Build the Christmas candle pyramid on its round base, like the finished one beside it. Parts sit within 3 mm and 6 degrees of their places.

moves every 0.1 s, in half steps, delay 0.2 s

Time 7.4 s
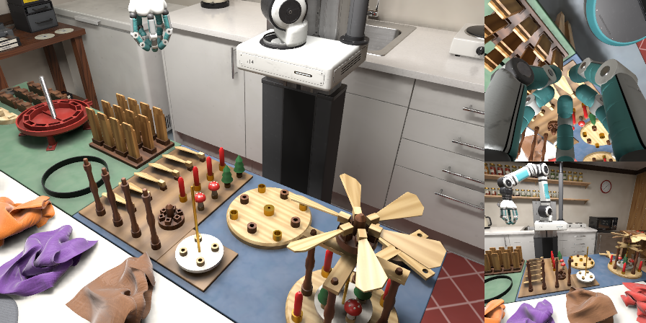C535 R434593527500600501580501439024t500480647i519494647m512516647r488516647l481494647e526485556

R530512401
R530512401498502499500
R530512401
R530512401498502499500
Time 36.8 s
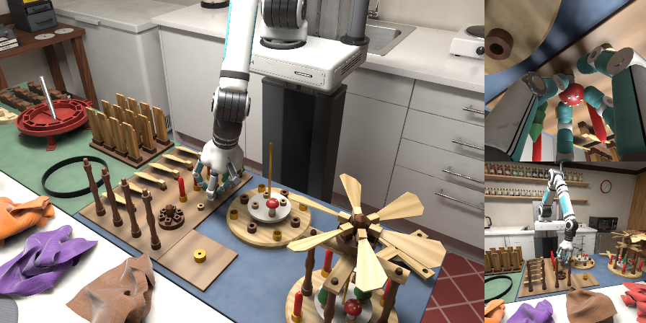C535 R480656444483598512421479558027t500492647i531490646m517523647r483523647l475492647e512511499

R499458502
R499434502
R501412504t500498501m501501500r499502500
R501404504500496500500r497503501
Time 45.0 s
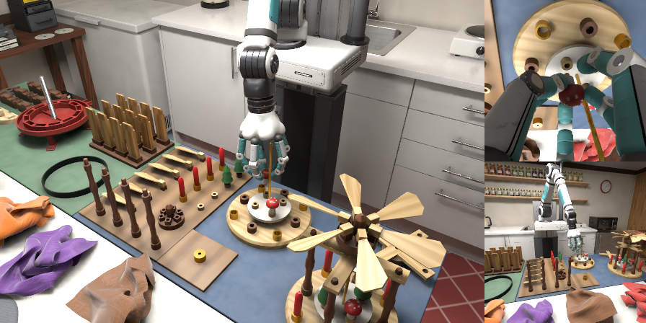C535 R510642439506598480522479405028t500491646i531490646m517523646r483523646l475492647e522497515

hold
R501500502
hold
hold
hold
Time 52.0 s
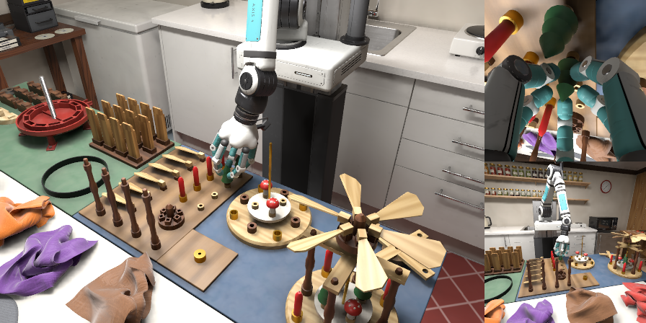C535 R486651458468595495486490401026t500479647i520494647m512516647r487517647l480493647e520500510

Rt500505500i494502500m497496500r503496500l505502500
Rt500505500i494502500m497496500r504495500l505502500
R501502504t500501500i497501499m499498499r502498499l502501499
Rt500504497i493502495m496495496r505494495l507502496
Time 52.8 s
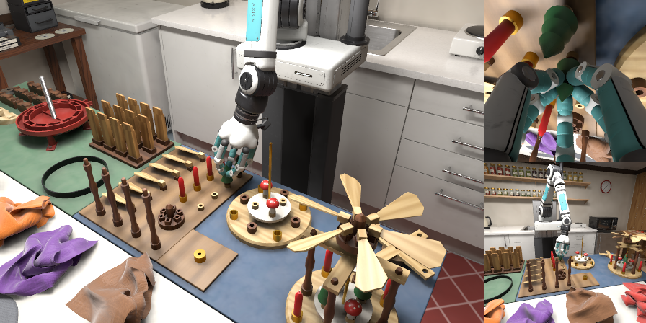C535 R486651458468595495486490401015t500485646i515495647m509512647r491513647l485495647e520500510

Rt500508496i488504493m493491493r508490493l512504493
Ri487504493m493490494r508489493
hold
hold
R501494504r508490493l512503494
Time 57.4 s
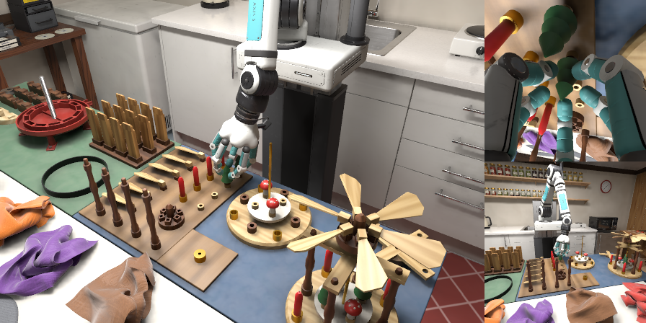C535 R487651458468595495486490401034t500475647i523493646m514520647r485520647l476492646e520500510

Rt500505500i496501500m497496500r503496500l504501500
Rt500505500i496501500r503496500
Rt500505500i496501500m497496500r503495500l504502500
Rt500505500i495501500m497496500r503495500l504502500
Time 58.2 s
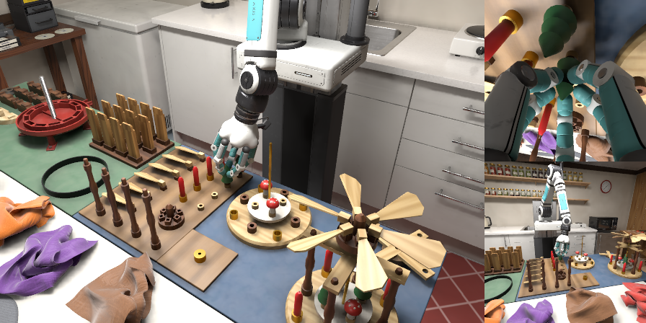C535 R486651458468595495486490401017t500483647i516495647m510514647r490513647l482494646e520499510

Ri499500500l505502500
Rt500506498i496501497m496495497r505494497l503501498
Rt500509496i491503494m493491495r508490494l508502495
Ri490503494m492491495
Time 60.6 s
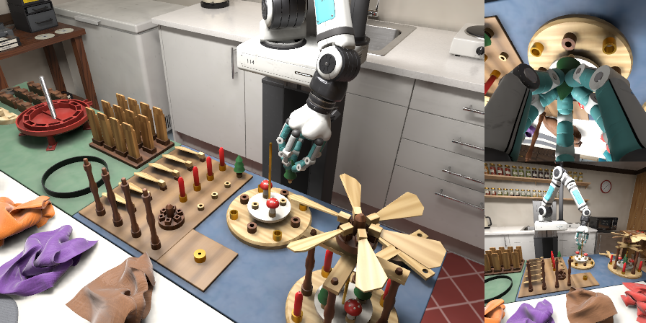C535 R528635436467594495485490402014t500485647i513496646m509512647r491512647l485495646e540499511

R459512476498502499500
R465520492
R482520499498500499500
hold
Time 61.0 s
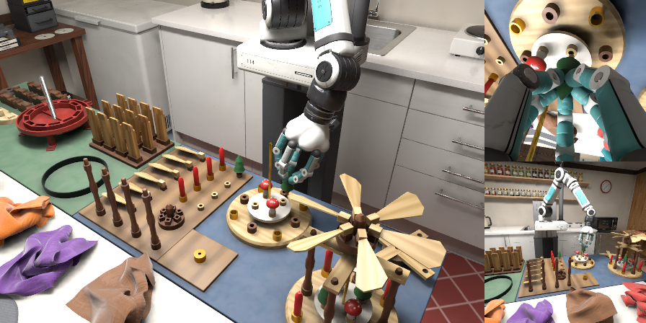C535 R522636429468594495483490402014t500485647i513496646m509512647r491512647l485495646e537502506

hold
R501500504
Rl510503494
hold
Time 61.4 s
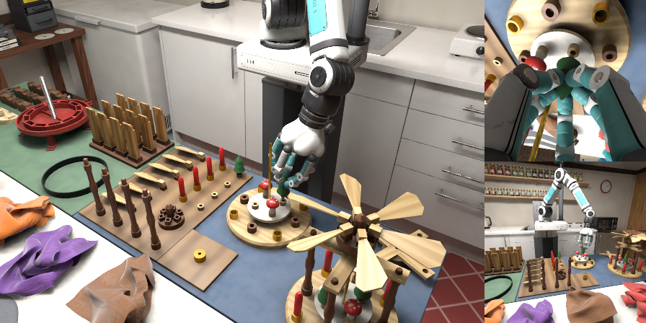C535 R521638429468594495484489402014t500485647i513496646m509512647r491512647l485495646e537502505

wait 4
R501498502
hold
hold
hold
R501502504
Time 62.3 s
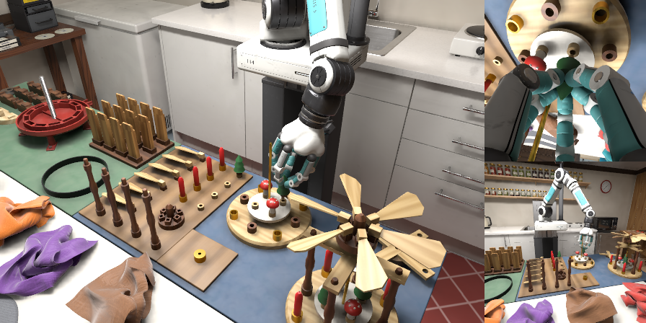C535 R521638429468594495484489402014t500485647i513496646m509512647r491512647l485495646e537502505

R501506504
R501508504501500498500
R501506502
R501506504
R501506504
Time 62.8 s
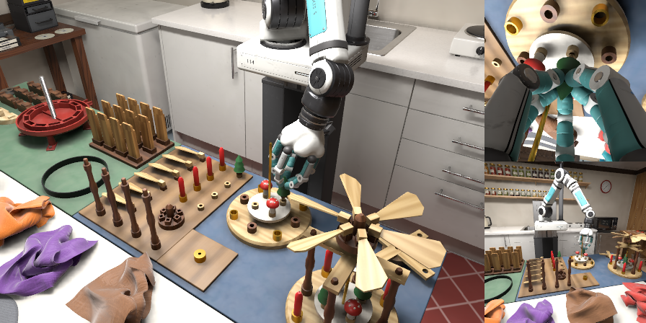C535 R521639429468595495484490402014t500485647i513496646m509512647r491512647l485495646e537503505

R501506504
R499508504
R499510504t500511494m490489492l509503495
R501510504
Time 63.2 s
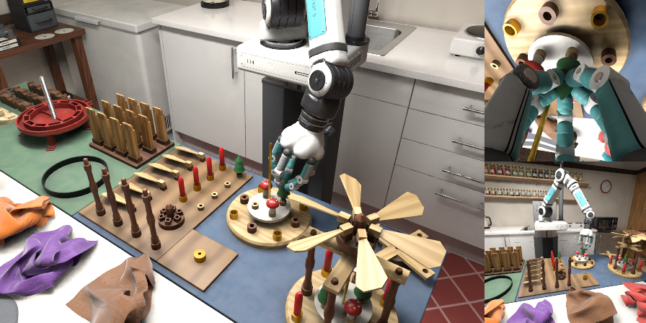C535 R521640429468595495484490402014t500485647i513496646m509512647r491512647l485495646e537503504

R501508502
hold
hold
R501500504
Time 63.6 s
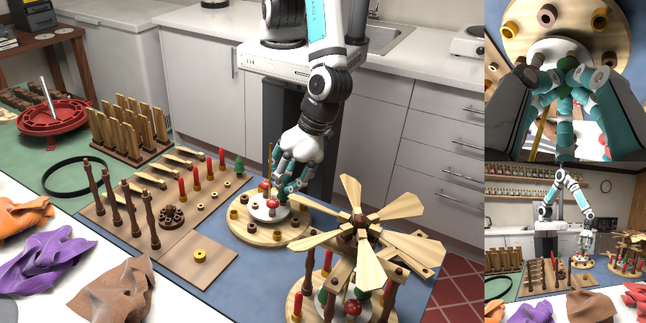C535 R521642428468595495484490402014t500485647i513496646m508512647r491512647l485495646e537504503

hold
Rt500506497i493502497m495494496r505493496l505502498
Rt500501500i499500500m499499500r501499500l501500500
Rt500499500i501500500m500501500r500501500l499500500
hold
Rt500499499i501500499m500501499r500500499l499500499
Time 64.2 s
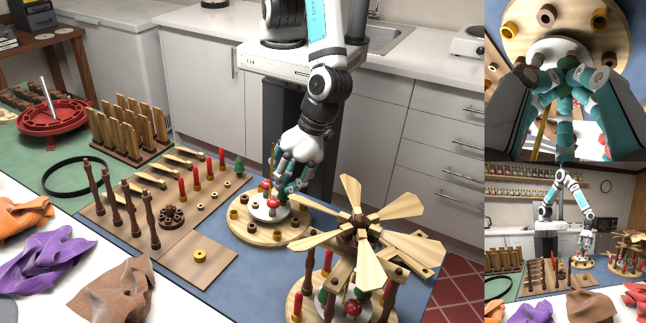C535 R521642429468595495484490402016t500484648i514496647m509513648r490513648l484495646e537504503

Rm501501499r500501499
Rt500495500i504498500m503503500r497504500l496498500
Rt500493500i507498500m505506500r495507499l493497501
Rt500495500m503505500r497505500
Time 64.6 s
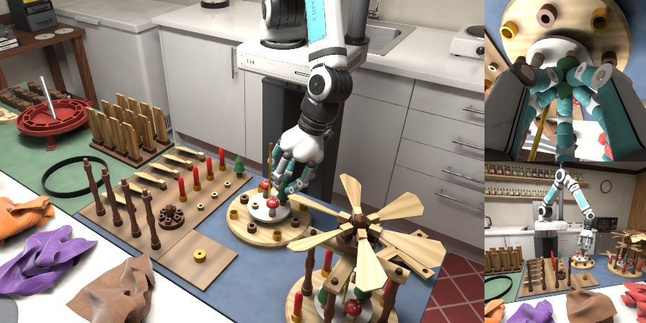C535 R521642429468595495484490402019t500482647i515495646m510514647r490514647l483495646e537504503

Rr498502499l496499500
Rl499500500
Rl501501500
Rm500500499
hold
Rr501500500
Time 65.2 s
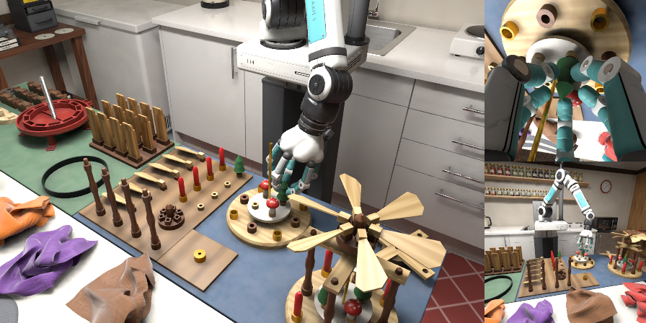C535 R521642429469595495484490402030t500477647i522493646m513519646r486519646l478493646e537504503

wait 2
R501486504t500498499i502499500m501501500r499501500l498499500
R503472505
R515458506499508498500
R530456511499518498500
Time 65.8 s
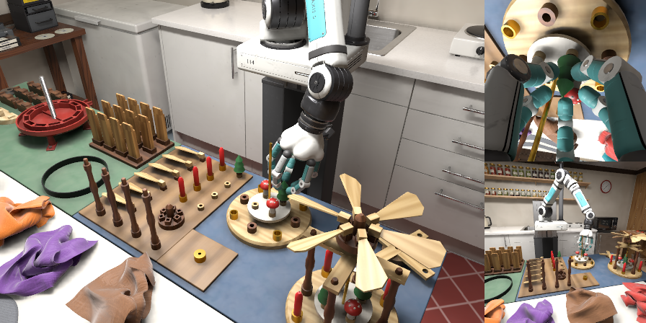C535 R521640429469595495484490402031t500476646i523493646m514519646r486519646l477493646e537504504

R543468525499532496500
R543488546500546494500
R520502570500554494500
R493510590500556494500
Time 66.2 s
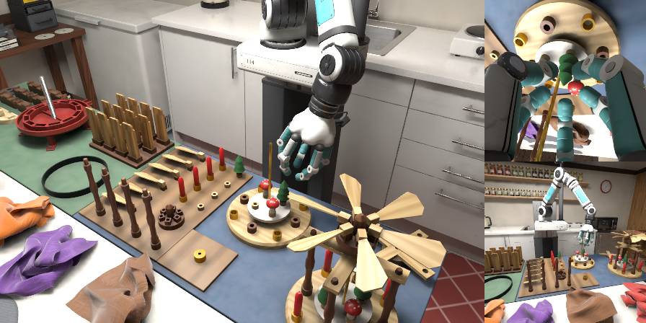C535 R529632434471596501461490408033t500475646i524492646m514520646r486520646l476492646e539499510

R474512597502558494500
R463510593503558497500
R445510578504556499500
R425510560504556501500
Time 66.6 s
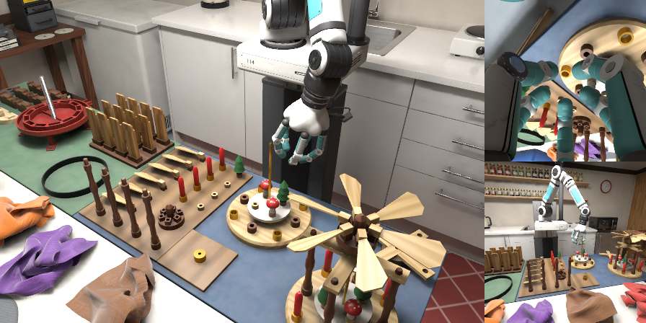C535 R525635453478597513426492433033t500475646i524492646m514520646r486520646l476492646e536495516

R408510546505554504500
R402510538505550505500
R407514534505546505500
R419518529505540505500
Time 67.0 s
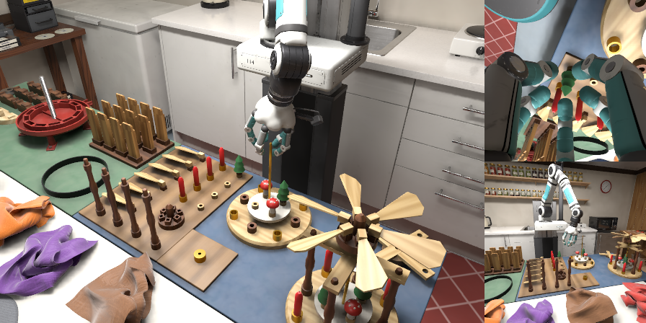C535 R507637464484596524406492467033t500475646i524492646m514520646r486520646l476492646e527495516

R446520520505526505500
R474516511503512503500
R493510504
R499504502499500502500
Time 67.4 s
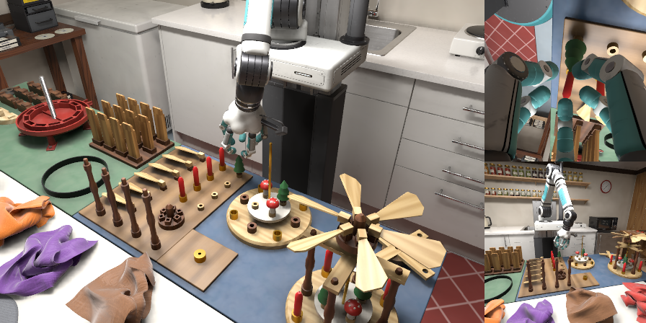C535 R494640468487595530401491488033t500475646i524492646m514520646r486520646l476492646e520498513

hold
hold
R501514502
R501528502
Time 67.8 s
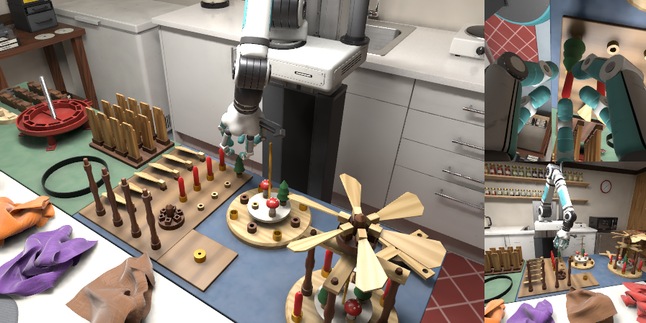C535 R494641468487594530401490488033t500475646i524492646m514520646r486520646l476492646e520498512

R501538502
R501540502
R501532504
R501518504
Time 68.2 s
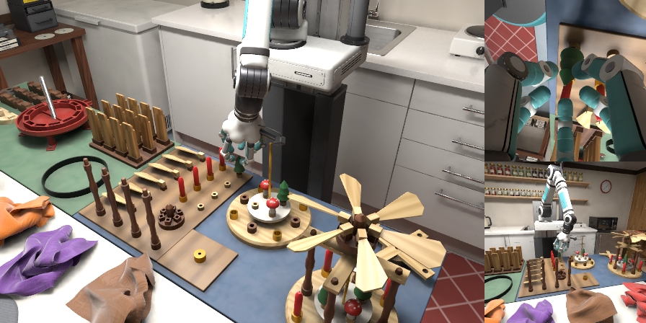C535 R494647468487594530401490488033t500475646i524492646m514520646r486520646l476492646e519501509

R501508504
hold
hold
hold
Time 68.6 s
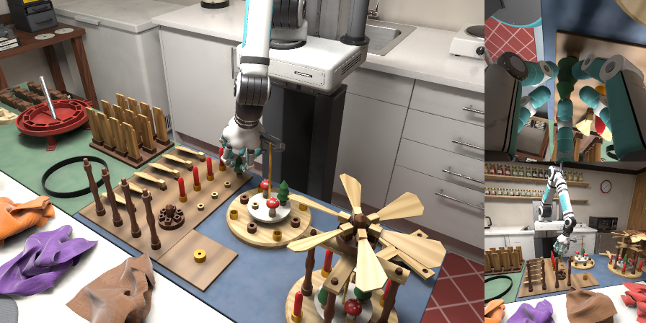C535 R494651468487594530401490488033t500475646i524492646m514520646r486520646l476492646e519503505

Rt500502500i497501500m499498500r502498500l503501500
Rt500504500i496501500m498497500r503496500l504501500
Ri495501500m498497500l504501500
Rt500504500i495501500m498497500r503496500l505502500
Rt500504500i495502500m498496500r503496500l505502500
Rt500504500i495502500m498496500r503496500l505502500
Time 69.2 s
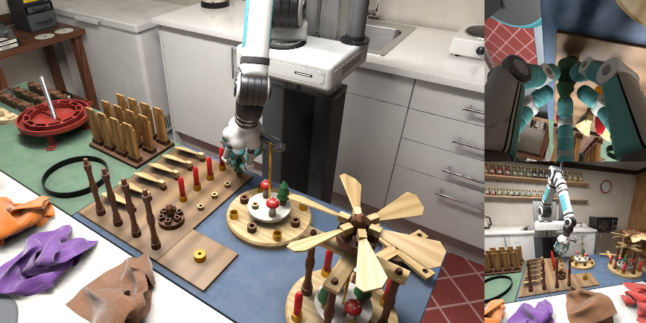C535 R494651468487594530401490488025t500479646i519494647m512517646r488516647l480493647e519503506

Rt500504500i495502500m497496500r503496500l505502500
Rt500504500i495502500m497496500r503496500l505502500
Rt500504500i499500499m497496500r500500499l501500499
Rt500501499i495501497m498497498r503496497l505501497
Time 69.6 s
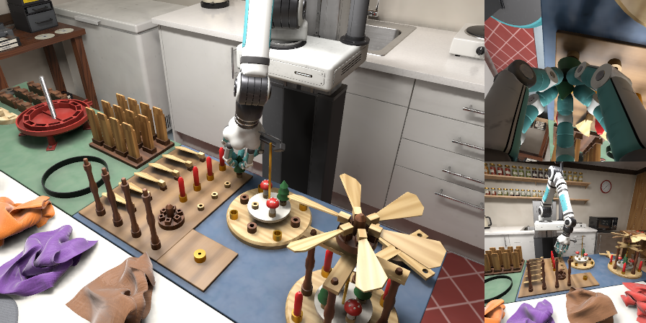C535 R494651468487594530401490488017t500483646i515495647m510513647r491513647l485495647e519503506

Rt500504497i490503494m495493495r506492494l510503494
Rt500506496i489504494m494491493r507490494l512504494
Rt500505497i491503495m495494495r505493495l509503495
Rr505493496
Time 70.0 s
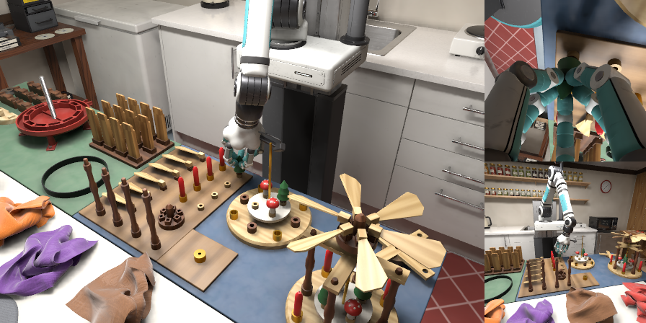C535 R494651468487594530401490488014t500484646i514495647m509512646r491512646l486495646e519503506

hold
Ri490503495
hold
R499496502t500505497i490504494m495493496l509503495
R499488502i489504494r506492495
R496478499498504499500
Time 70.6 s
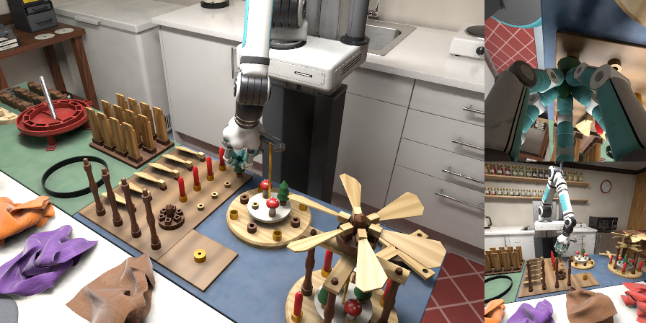C535 R494651468487594530401490488014t500484646i514495647m509512646r491512646l486495646e519503506

R492470491496512501500m495493495
R482468474494524500500
R469474454491538502500
R459480440489550501500
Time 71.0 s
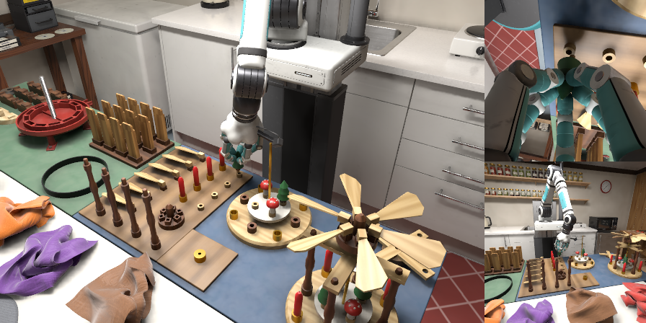C535 R492645465489595528401490497014t500484645i514495647m509512646r492512646l486495646e518501509

R456484435489556501500t500506498l510504495
R458486436492558500500t500507497i487504493m494491495r507491494l511504494
R464486438492558498500i487504492l512504493
R478484440492558498500m494491494
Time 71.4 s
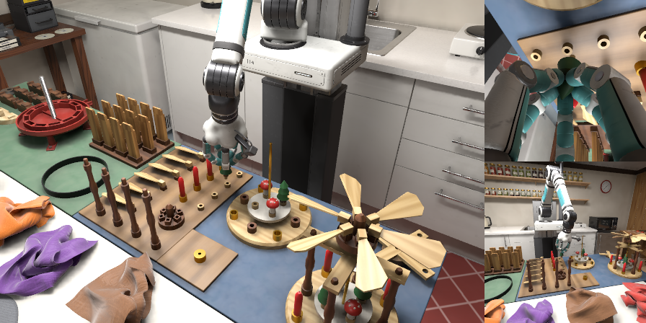C535 R485641452498597525406490532014t500484646i514495647m509512646r492512646l486495647e514503507

R498484443494558498500
R517484447497558497500
R529484450499556496500
R535484452499556496500
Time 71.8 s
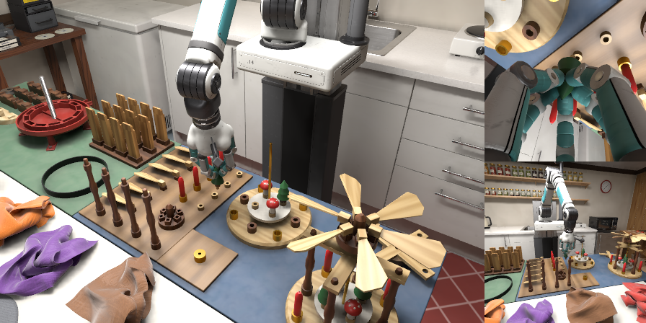C535 R482637437511598518433494574014t500485646i514495647m509512646r492512646l486495646e509508502

R538486453502558494500
R544486461504558493500
R551490475505558491500
R554498493504552493500
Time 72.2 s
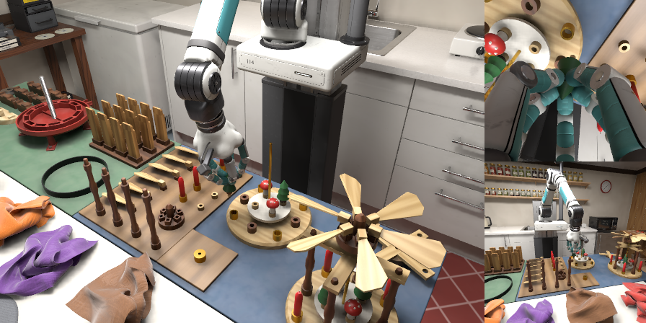C535 R491634426522597513470494595014t500485646i514495647m509512646r492512646l486495646e510511499

R554510507504544493500
R542518512504530495500t500505497i489503494m496493496r506492495l510504495
R523520509503516497500t500504498i491503495m497494497r505494496l508503496
R507516506501506498500
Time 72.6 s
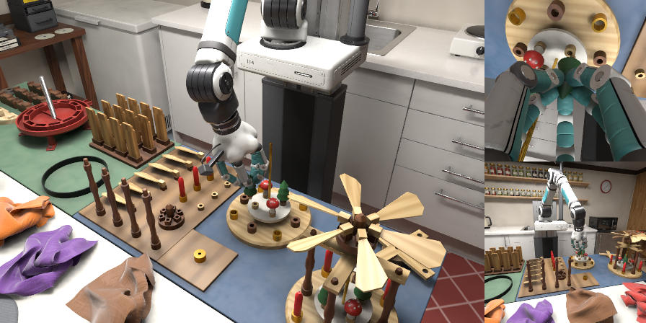C535 R502636425530595508501491600014t500484646i514495647m509512646r492512646l486495646e512510500

Ri490503495l508503495
R501502504
hold
hold
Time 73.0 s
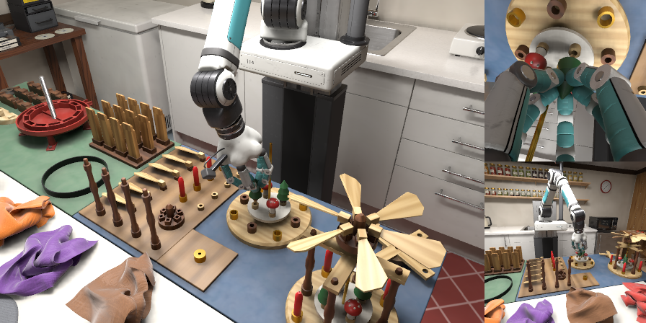C535 R503638426531595508504490599014t500484646i514495647m510512646r492512646l486496646e512510499

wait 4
R498502506498500501500
hold
hold
R501502504498500499500
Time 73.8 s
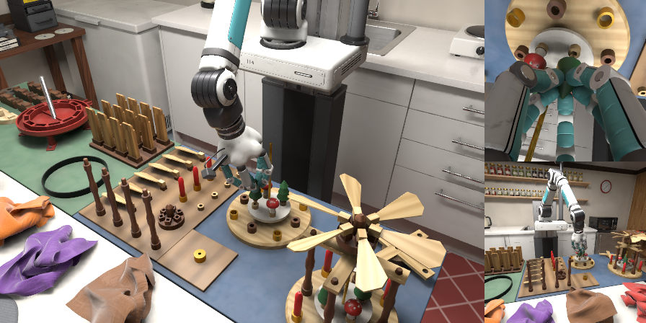C535 R503638426530595507504491600014t500484646i514495647m510512646r492512646l486496646e512510499

R501504502
R499506504
R499506504
R501506504
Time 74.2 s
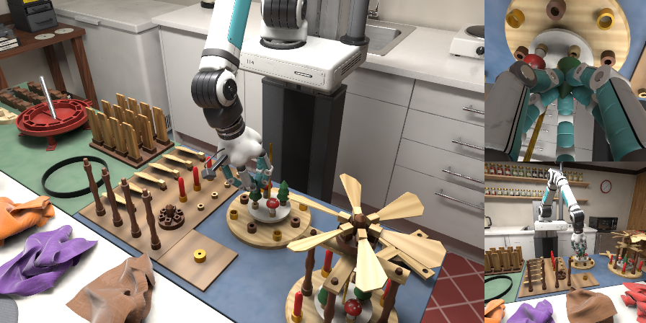C535 R503639426530595506504492600014t500484646i514495647m510512646r492512646l486496646e512510499

R501506502
R501508502
R501510502
R501508504
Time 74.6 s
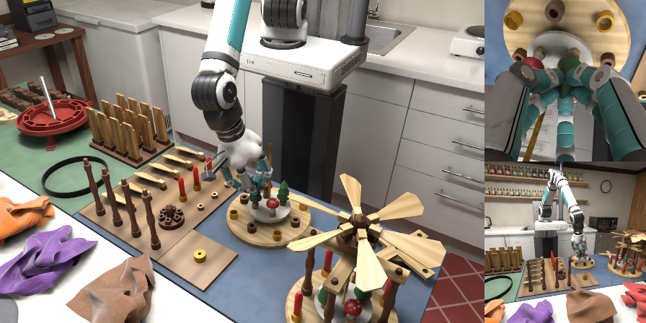C535 R503640426530595507504492600014t500484646i514495647m510512646r492512646l486496646e511511498

R501504504
hold
hold
Ri491503495m496495497r503495497l506502497
Rt500502499i496501498m498498499r501498499l503501499
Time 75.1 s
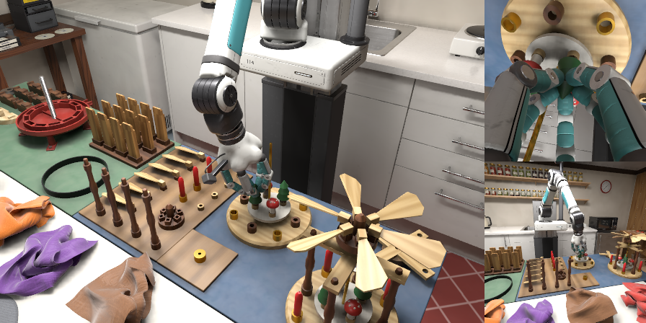C535 R503642426530595506504492600014t500484646i514495647m510512646r492512646l486496646e511512498

Rt500499500i501500500m501500500r500501500l499500500
Rm501500500
Rt500499500i501500500m501501500r500501500
Rt500499500i501500500r499501500l499500500
